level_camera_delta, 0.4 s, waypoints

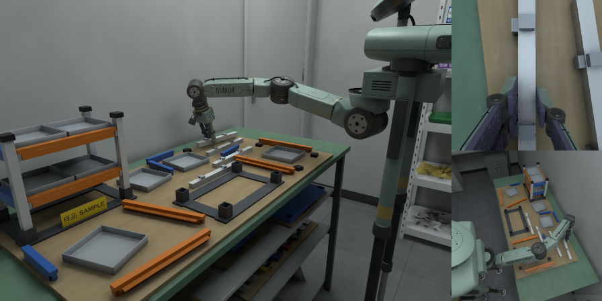R -72 412 1449, 24 94 24, 72 0 -70, 20. Base. Camera 461, 0 31 95, 100 1 0

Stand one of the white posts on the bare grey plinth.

R532406406469462521490 B500500500
